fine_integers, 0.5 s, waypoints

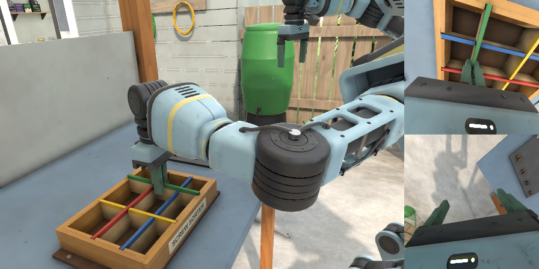R 503 15 1039, 0 0 -100, 0 100 0, 110. L 404 628 847, 1 1 -100, -43 91 1, 5. Base. Camera -111 894 1207, 73 -56 -38, -62 -78 -6
50346,1518,103896,-4,31407,12,11000,40441,62808,84728,-6825,30590,112,484,0,0,0

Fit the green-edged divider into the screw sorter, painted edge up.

50378,1534,103879,-4,31410,8,11000,40528,62851,83628,-6817,30563,111,0,-13,3,1
